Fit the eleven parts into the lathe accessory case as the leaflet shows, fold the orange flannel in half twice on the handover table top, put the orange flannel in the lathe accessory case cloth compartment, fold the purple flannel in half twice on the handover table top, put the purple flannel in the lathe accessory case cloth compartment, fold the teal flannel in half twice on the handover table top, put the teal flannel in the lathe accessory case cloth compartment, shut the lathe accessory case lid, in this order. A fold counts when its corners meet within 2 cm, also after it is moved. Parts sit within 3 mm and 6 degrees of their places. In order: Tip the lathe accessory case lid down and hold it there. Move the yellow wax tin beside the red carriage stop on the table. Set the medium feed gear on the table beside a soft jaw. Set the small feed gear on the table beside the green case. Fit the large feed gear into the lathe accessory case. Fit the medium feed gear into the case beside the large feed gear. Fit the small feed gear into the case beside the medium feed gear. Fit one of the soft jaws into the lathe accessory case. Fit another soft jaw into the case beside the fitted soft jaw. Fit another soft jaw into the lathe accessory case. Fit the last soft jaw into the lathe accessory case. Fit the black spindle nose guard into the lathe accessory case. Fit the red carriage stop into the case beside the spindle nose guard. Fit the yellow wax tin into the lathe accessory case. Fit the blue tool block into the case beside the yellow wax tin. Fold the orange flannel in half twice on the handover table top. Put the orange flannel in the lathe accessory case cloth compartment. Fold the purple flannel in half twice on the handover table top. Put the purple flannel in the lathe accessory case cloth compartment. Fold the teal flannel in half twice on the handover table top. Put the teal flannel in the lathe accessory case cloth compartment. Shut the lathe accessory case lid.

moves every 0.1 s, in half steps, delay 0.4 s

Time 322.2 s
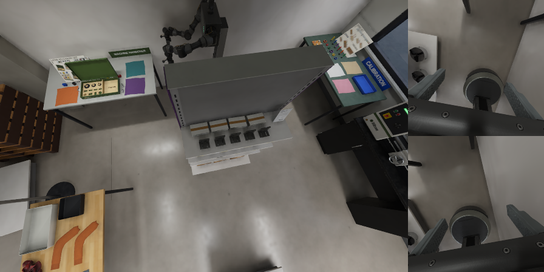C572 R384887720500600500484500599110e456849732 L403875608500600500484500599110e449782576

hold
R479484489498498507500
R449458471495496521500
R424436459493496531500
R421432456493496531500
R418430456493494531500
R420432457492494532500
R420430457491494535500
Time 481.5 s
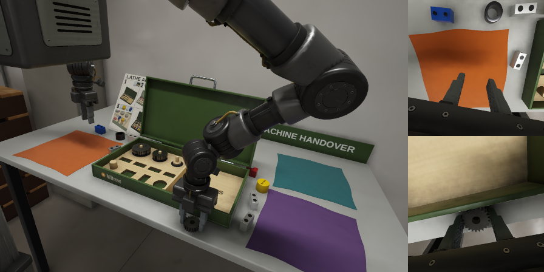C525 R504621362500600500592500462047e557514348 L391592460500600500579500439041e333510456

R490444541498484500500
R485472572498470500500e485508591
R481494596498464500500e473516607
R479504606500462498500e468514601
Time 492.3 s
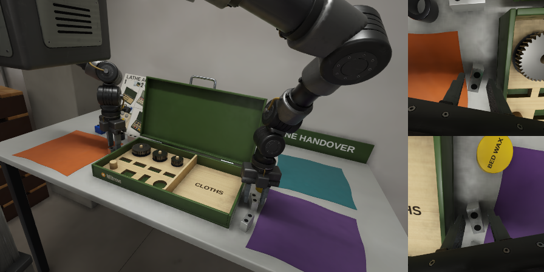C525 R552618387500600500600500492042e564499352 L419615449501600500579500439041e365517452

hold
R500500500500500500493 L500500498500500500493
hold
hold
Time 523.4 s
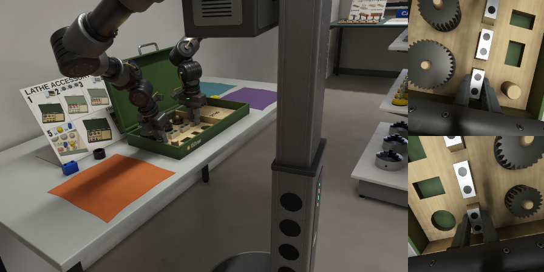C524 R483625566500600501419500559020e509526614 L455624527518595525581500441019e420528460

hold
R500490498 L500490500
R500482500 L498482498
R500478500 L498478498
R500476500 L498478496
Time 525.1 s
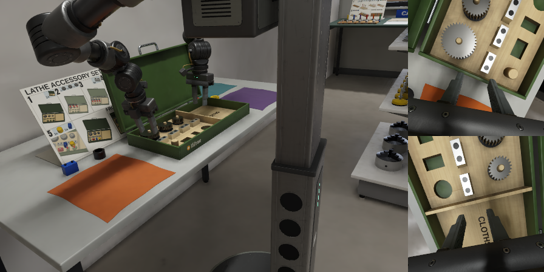C524 R491608582492599490420499560043e529512629 L444610520511597523593498462049e412519453

R546498592482502516500 L456498482490462502500
R546498594482502516503 L456498482490462500504e494490498
R546498592480504516500 L456498482490464502500e494488498
R542496590480504516500 L454500480490464502504e496492498
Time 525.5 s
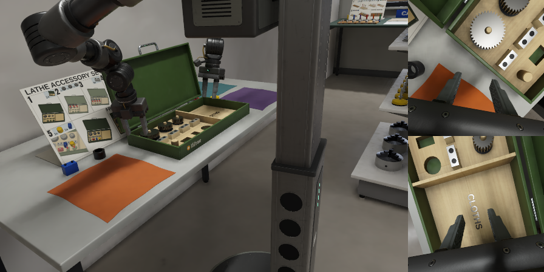C524 R501607601481595476422500562047e557503634 L434610516505598519599497489056e411518450

R530498588482504516500 L450500484492462502500e498494502
R512500586484504514500 L446502490492462500500
R486504580490502508500 L442504502492466498500
R462506580 L440508512492468496500
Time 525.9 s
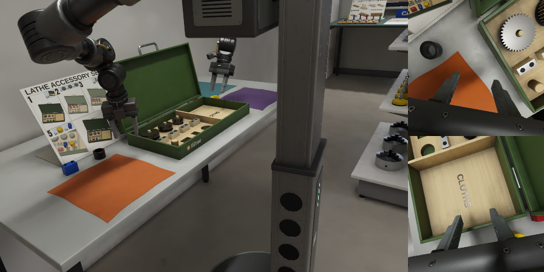C524 R510607620470589464423500564051e570497634 L425609512500599513599498515064e410517449

R438510578 L436510518492468496500
R428514576500500500500 L434512520492468498500
R424514570e372544488 L438514520492470498500
R430514562 L446514516494474498500
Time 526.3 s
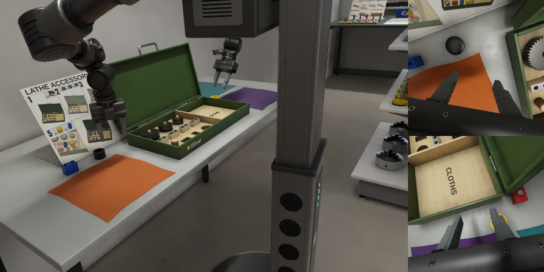C524 R511607638463582457424499565051e568500634 L414610511498600507592499540064e410516450

R446514536 L466518510496484498500
R464520508 L484524504
R480522490 L496528500
R486524482 L500524498502500502500
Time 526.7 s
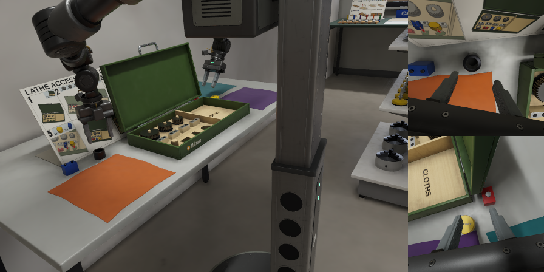C524 R497610653462582456424500565051e546508633 L401613515500600501580499559064e413516460

R486524480 L500516498
R486522482
R490514490
hold
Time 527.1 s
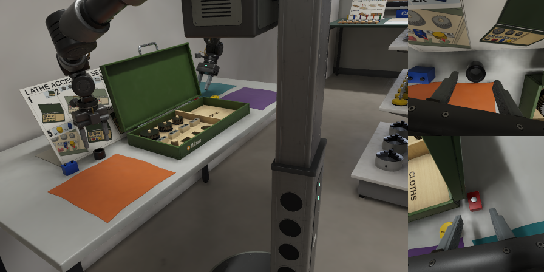C524 R490613654463582457424500565051e532516628 L398618516501600500577500563064e418518467

hold
L502498500
R500500498
R498504496 L500506500
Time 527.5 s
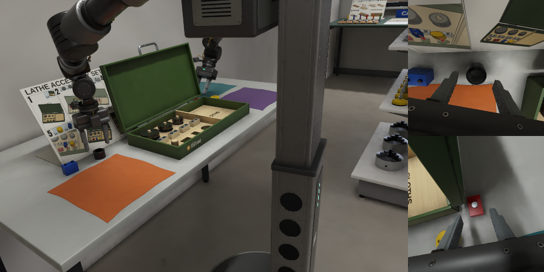C524 R487617651463582457424500565051e531519626 L398619516500600500577500563064e418519467

R496510494 L498512500
R494512494 L500516500
R494512494 L502514500
R496512492 L502514500
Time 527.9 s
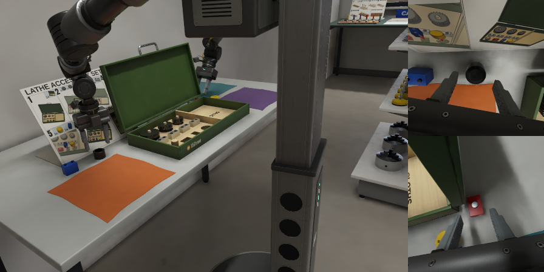C524 R488617651462582457424499565051e531519626 L398619516500600500577500563064e418519467

R496514490 L500514500
R496512492 L500516500
R494512494 L500516500498500500500
R494512494 L502516500
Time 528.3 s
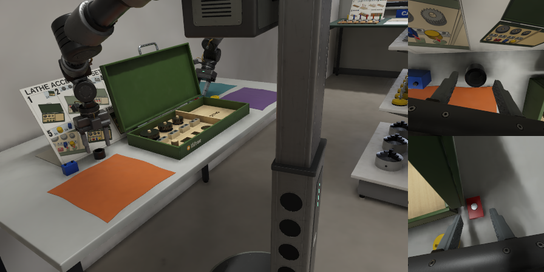C524 R486620650463582457424500565051e529521625 L398622516500600500577499563064e420520468

R494512492 L500514500
R496512494 L500512500
R496510494 L500510500
R496508494 L500512500
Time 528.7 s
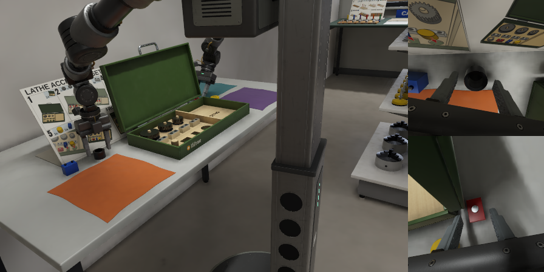C524 R485622649462582457424499565051e528523623 L398625516500600500577500563064e422522471

R494508494498500500500 L500512500
hold
hold
hold
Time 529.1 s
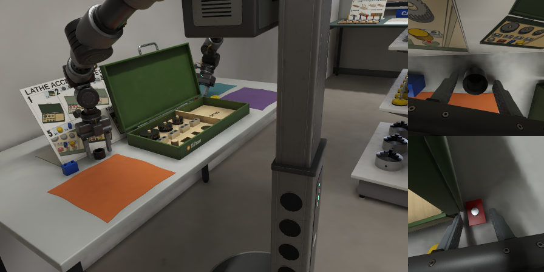C524 R485625648463582457424500565051e526526621 L398627516500600500577500563064e425524474

hold
R502500500502500500493 L500498498500500500493
hold
R500498500500500500500 L500500500500500500493
R500500500500500500493 L500500500500500500493
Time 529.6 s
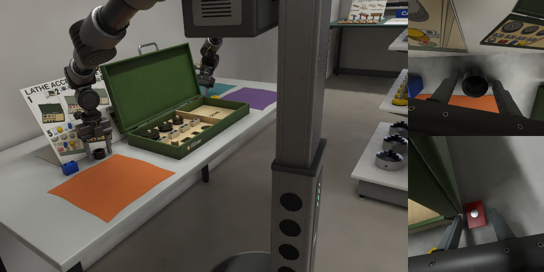C524 R484626647463582456424500565051e525528619 L398629516500600500577500563064e427525475

hold
R500500500500500500493 L500500500500500500493
hold
R500498498500500500493 L502500500500500500493
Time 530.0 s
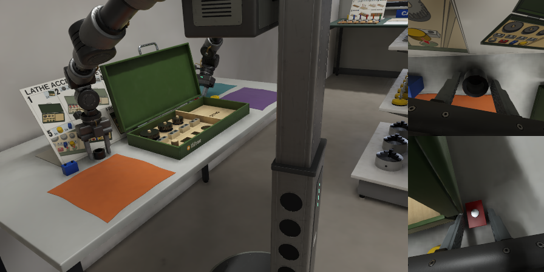C524 R484626647463582457424500565037e525528620 L398629516500600500577500563051e427525475

hold
L500500498
hold
L500500498500500500493
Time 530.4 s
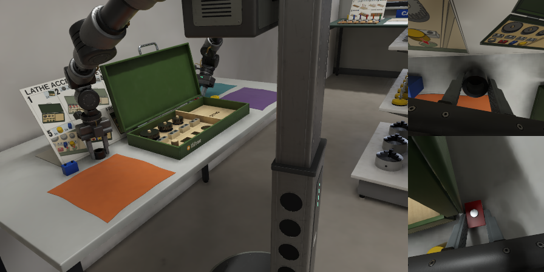C524 R484626647463582457424500565030e525528619 L398629516500600500577500563041e427525475

L500500498500500500504
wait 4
L500500500
L500498500
R502494502 L500490500
R504490506 L502476498
R510488512 L506458494
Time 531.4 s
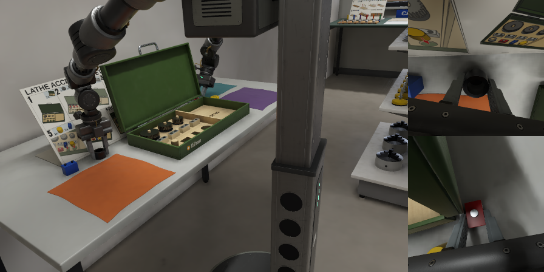C524 R484626647463582457424500565030e525527620 L398629516500600500577500563041e427525475

R514490516 L514444488
R518490520 L522434484e448466440
R518490518 L534438482500504500500e458470448
R520482514e496502496 L550454482500518500500e470480456
